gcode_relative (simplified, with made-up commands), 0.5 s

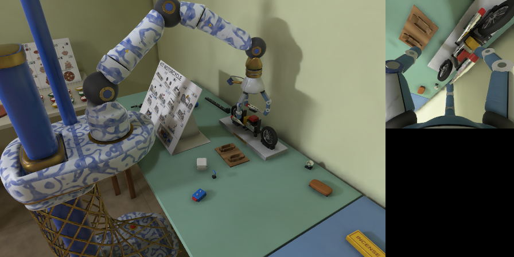R 595 -138 161, 3 -1 -100, 99 13 3, 109, tips 0 -68 147, 55 29 148, -49 30 147. Base. Camera -48 -833 674, 40 74 -54, 87 -49 -3

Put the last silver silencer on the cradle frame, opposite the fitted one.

G91 G1 X42.4 Y70.5 Z-6.5 A0.4 B-0.3 C-7.1 S93.9
